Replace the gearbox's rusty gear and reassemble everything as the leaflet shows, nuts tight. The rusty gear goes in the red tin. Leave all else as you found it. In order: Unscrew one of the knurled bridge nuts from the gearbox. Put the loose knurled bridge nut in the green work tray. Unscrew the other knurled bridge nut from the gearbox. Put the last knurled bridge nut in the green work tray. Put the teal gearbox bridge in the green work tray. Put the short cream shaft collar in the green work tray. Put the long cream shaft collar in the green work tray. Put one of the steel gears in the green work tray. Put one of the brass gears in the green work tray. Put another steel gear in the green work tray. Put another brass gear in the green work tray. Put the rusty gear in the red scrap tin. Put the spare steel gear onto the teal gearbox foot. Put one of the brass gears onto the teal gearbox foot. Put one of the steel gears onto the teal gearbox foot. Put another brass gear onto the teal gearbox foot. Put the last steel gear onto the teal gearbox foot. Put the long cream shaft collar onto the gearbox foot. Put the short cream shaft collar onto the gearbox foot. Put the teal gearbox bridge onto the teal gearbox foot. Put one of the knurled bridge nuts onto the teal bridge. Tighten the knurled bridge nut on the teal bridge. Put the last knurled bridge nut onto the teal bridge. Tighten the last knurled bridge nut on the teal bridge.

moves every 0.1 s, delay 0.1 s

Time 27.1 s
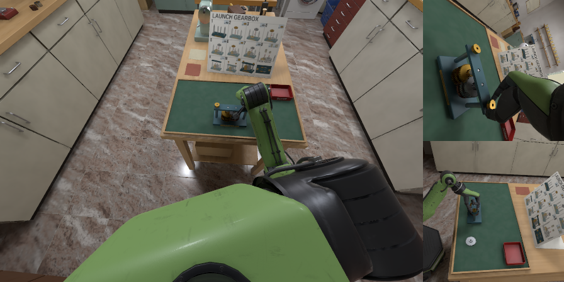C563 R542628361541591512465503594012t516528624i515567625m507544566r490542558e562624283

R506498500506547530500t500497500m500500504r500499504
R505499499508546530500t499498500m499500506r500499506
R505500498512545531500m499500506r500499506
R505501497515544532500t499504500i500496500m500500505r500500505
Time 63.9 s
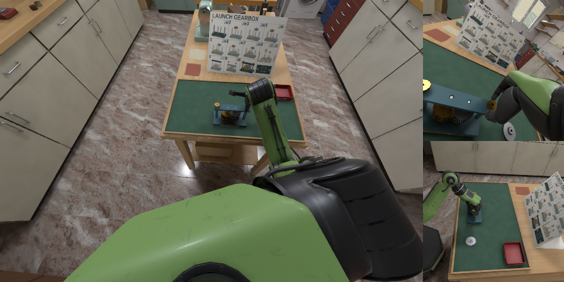C563 R543627361495600506541496591013t515527624i515567625m506543573r490540565e567622284

Rt501507498i501491497m500500498r500500498
Rm500500497r500500497
R500499500500500500500t500505499i501494499m500500497r500500497
R500499500m500500497r500500497
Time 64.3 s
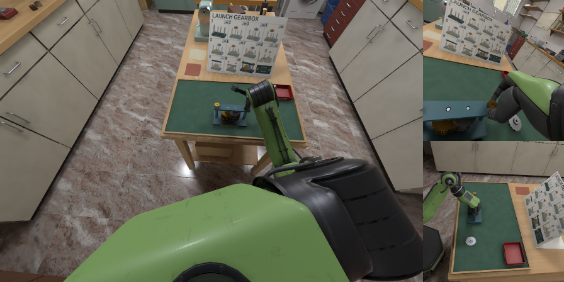C563 R543627361487599511553498585009t516530623i515564625m506543572r490540564e569622283

Rt500506499i501494499m500500497r500500497
Rt500507498i500492498m500500497r500500497
Rt500508498m500500497r500501497
Ri501492498m500500497r500501497
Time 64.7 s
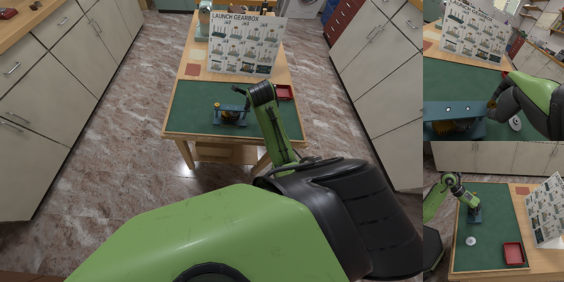C563 R543627361487599511553498585009t515530624i516564625m506544568r490540560e569622283

R500500500t501509498i502491498m500500497
Rm500500497r500501498
Rm500501498
Rt501509498i501490497r500501499
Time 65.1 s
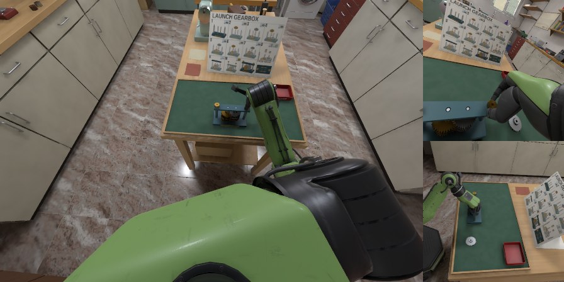C563 R543627361487599511553498585009t515530624i516564625m507544564r490542557e569622283

R500500500500499499500t501510498m500501499
R499499501498494496500t501510497i501489497
R498498501496487491500t501511497
R497498501494480486500
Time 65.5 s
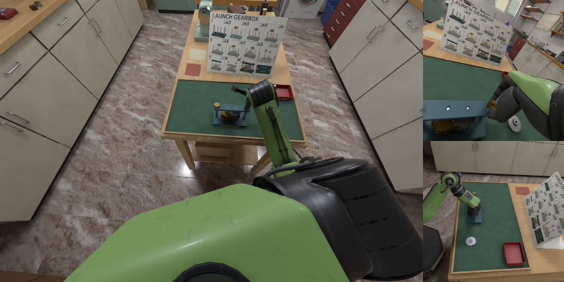C563 R543627361489599509550497586009t515530624i516564625m507545563r490543556e568622284

R497498501494476484500t501511497
R497498501496479487500i502488497
R498499501498487492500
R500499500500503502500
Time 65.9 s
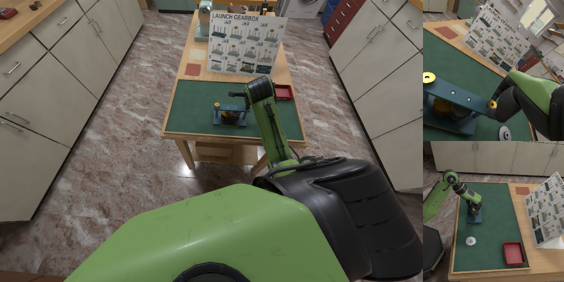C563 R543626361508600502522497598009t516530624i515564625m507545562r490543556e565622286

R502499500503515509500
R502499500503513508500t500509497i501491497r500501500
hold
R500500500500501501500
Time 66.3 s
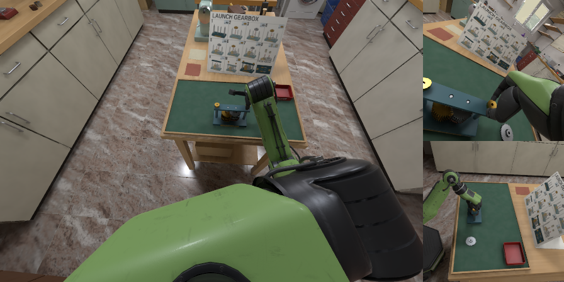C563 R543626361502600503532496595009t516530624i516564625m507545562r490543556e566622286

Rt500509498
R500499500500501500500
R500496500498503501500t500508498i501493498
R500493503497504501500t500507498i500494498
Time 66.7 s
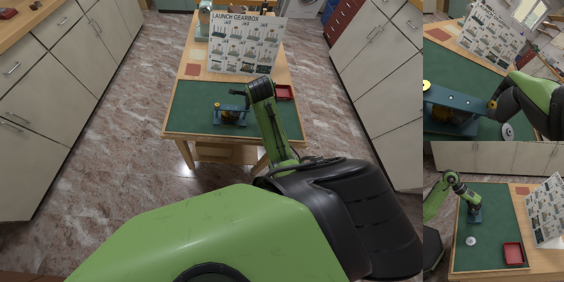C563 R543626361501600503533497594010t515530624i516564625m507545562r490544556e566622286

R498492516497502501500i500495499m500500501
R497493531499499500500r500499501
R495496550500496500500t500506499m500500502
R494501563500494500500i501493498
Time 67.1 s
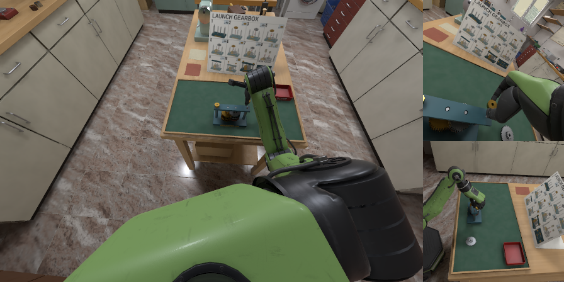C563 R542623368500600500536500593010t515530624i515565625m507545563r490543556e562619294

R494512563500493500500i501492498
R495525552501493500500t501507498i502491498m500500499
R497545530502494500500t501509498
R500559510502495500500i501491498r500501499
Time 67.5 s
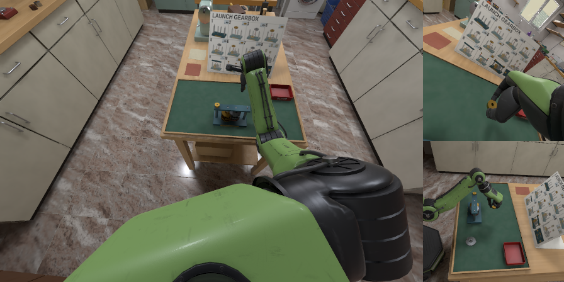C563 R539628392500600499527501596010t515530624i515564625m507545564r490543557e553612306

R501556500501496500500
R501542499
R500526500501498500500
R500515499t500507498i501493498
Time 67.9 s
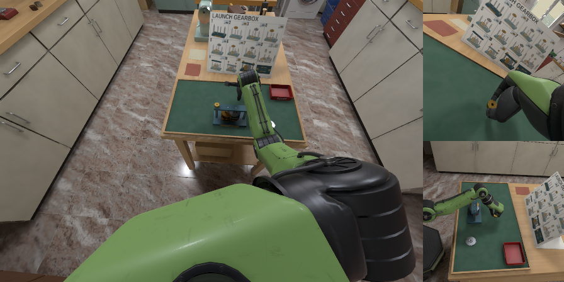C563 R539649395500600499521501598009t515530624i515564625m507545563r490544556e552616302

R500507499t500502499i500498499
Rt500499500i500501500
R500500500t500498500i500502500
Rt500497500i500503500
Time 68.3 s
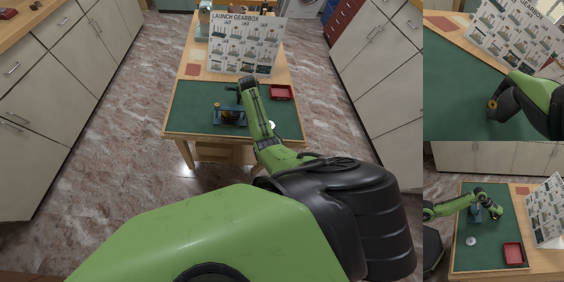C563 R539653395500600500520500598011t515529624i515565625m507545563r490544556e553617300

Rt500496500i500504500
Rt500495500i500505500m500499505r500498504
Rt500496500i500503500m500500506r500497506
R500498500m500500506r500497507
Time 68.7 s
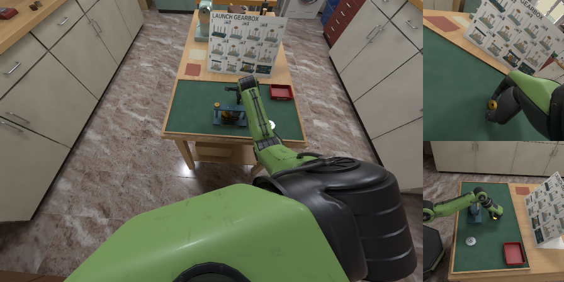C563 R539653395500600500520500598017t515525624i515570625m507544564r490543557e553617300

R500493500500501500500m500500506r500499506
R500485500t500499500i500501500m500499504
R500475500500502500500m499500503r500500502
R500465500500502500500r500500501
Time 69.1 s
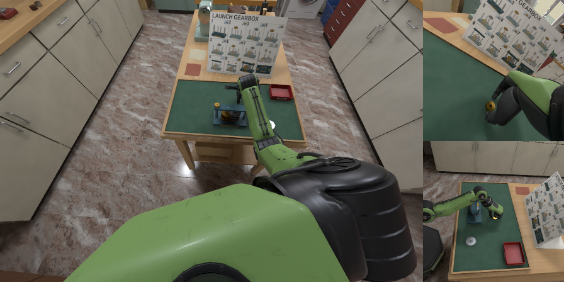C563 R539650395500600500521500598020t515523624i515572625m507544572r490540565e553617301

R499453500500503500500m500500501
R498446499500503500500m500500501
R492445494499500500500
R483452487499496500500
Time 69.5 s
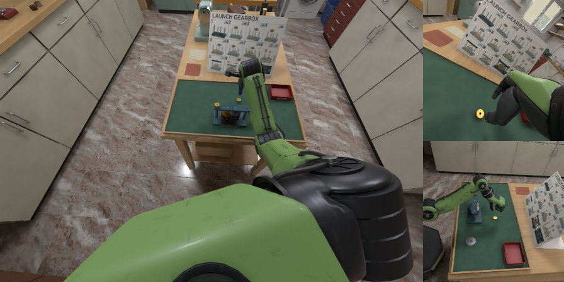C563 R539632395500600501525499597021t515522624i515573625m506543574r490540566e553613306

R466470475500489500500
R452488465500482500500
R445499459499477500500i500499500
R447502460499478501500
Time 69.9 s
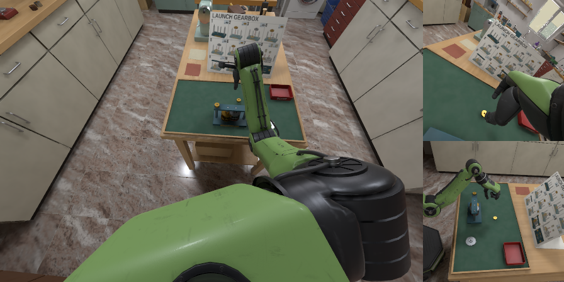C563 R526618385500600501511499599021t515522624i515573625m506544574r490540566e546614306

R464505471500492506500
R482508482501509513500
R491510486502520520500
R493510485502525524500
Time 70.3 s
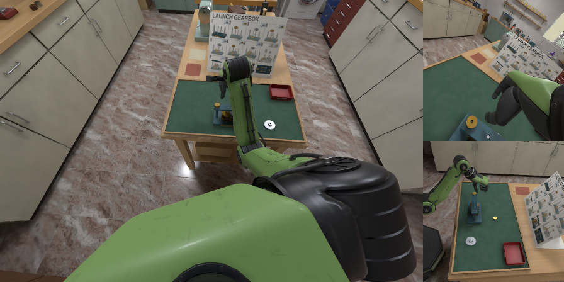C563 R512620373491600501499498600021t515522624i515572625m506544574r490540566e538620297

R494508483501527525500
R495506483501526526500
R497504486501522523500
R499503489501518519500
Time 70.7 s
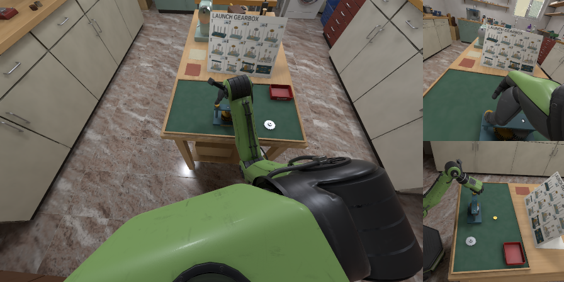C563 R508622366459590513536503593021t515522624i515572625m506544574r490540566e541627285

R499501493500510511500
hold
hold
R500500501500500500500
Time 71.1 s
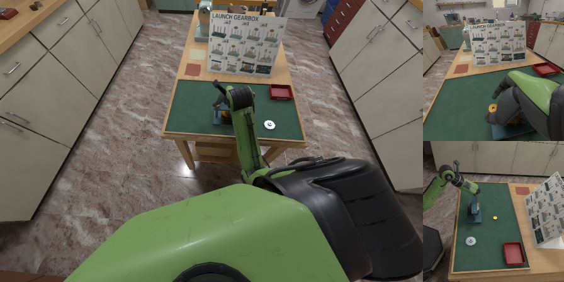C563 R507623363447582521550510586021t515522624i515572625m506544574r490540566e542629279

hold
hold
hold
R501505499
R501510499
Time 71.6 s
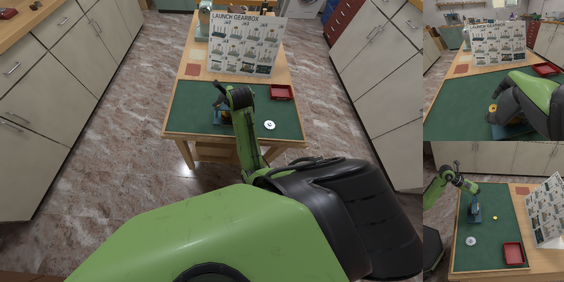C563 R507623364447582521550510586021t515522624i515572625m506544574r490540566e542629279

R501513499
R501512500t500503500i500496500
R501507500t500504500i500495500
Ri500495500
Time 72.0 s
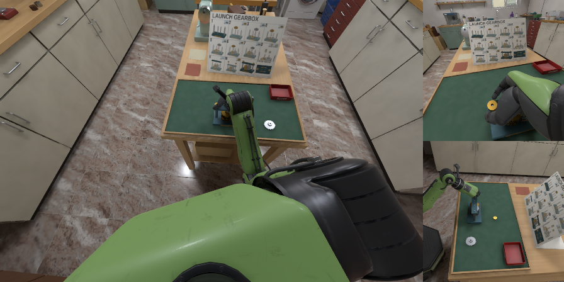C563 R508628363447582521550510586018t515524624i515570626m506544574r490540566e543630276

Rt500503500i500495500
Rt500503500i500495500
Rt500503500
Rt500499500i500498499
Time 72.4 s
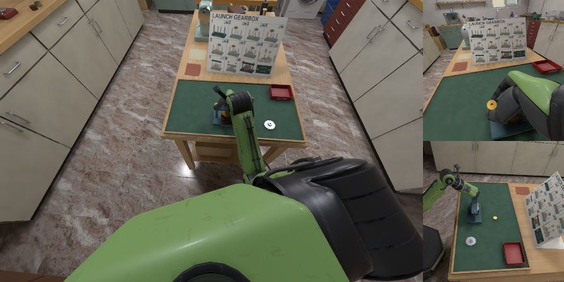C563 R508628363447582521550510586012t515528624i515565626m506544574r490540566e544630275

Rt500503499i500494498m500500499
Rt500508498i501490497m500500497r500500497
Rt500506499i501492498
Rm500500497r500500497
Rt501507499i501491498m500500497r500500497
Rt501509498i501489497m500500497
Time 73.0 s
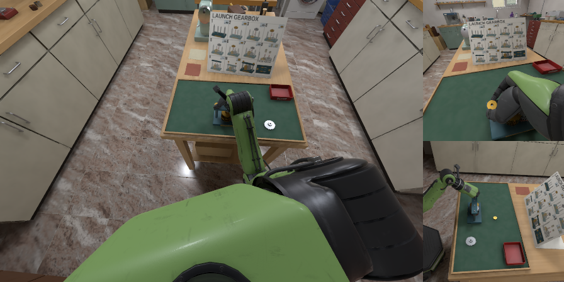C563 R508628363447582521550510586010t515529624i515564625m506544571r490540562e544630275

R499500500500497497500m500500497r500500497
R497499501499484485500i502489497m500500497r500501497
R495498502499468471500m500500497
R494498503500459465500t501509497i502487496m500500497r500501498
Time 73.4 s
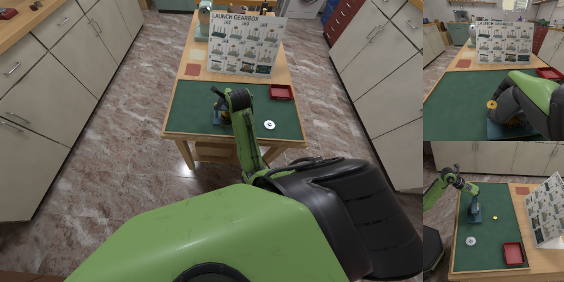C563 R507628363456589513537504593009t516530624i515563625m506544567r490541558e542629277

R494498501502456465500t500508498i502489497m500500497r500501498
R494499500504455467500m500501498
R494500498507454468500t499508498r500501499
R495501497509454469500m500501499
